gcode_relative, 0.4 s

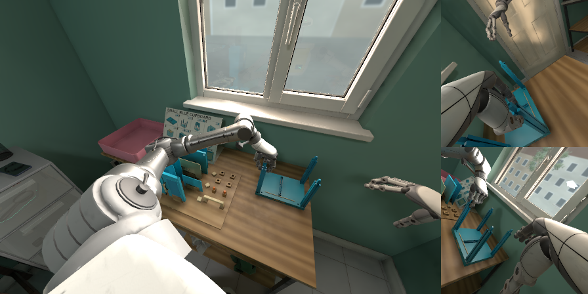R 644 -167 264, 23 35 -91, 50 75 42, 104, tips 9 -10 133, 25 112 135, 6 113 135, -11 113 131. L 591 210 197, 1 -6 -100, -35 93 -6, 10, tips 16 -32 134, 18 -68 135, 7 -49 68, -11 -47 60. Base. Head 42 39. Camera 120 57 701, 58 51 -64, 66 -75 0

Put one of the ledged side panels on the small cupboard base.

T2 G91 G1 X-0.4 Y0.2 Z3.2 A0.0 B0.0 C0.0 S17.8
T2 M100 (thumb) -1.0 4.2 0.0
T2 M100 (index) -1.3 -4.1 -0.4
T2 M100 (middle) 0.0 1.1 10.8
T2 M100 (ring) 0.0 2.1 9.2
